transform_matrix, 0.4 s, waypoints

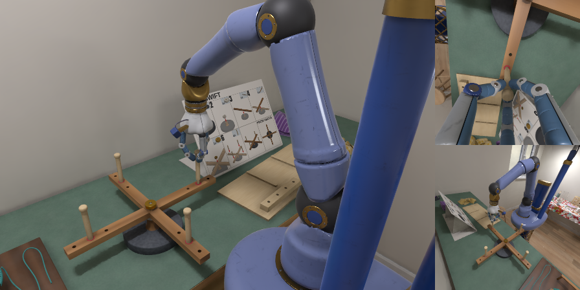R 477 -7 1005, 1 -1 -100, 97 -24 1, 7, tips 0 -11 145, 10 5 146, -11 6 146. Base. Camera -169 472 1471, 67 -58 -47, -65 -76 1
matrix: 0.237 0.972 0.007 0.477 0.972 -0.237 -0.007 -0.007 -0.005 0.008 -1.000 1.005; gripper: 0.007; thumb: 0.000 -0.011 0.145; index: 0.010 0.005 0.146; middle: -0.011 0.006 0.146
base: 0.000 0.000 0.000

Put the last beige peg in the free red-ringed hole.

matrix: 0.237 0.972 0.007 0.477 0.972 -0.237 -0.007 -0.007 -0.005 0.008 -1.000 0.991; gripper: 0.021; thumb: 0.000 0.011 0.130; index: -0.020 -0.010 0.122; middle: 0.020 -0.012 0.120
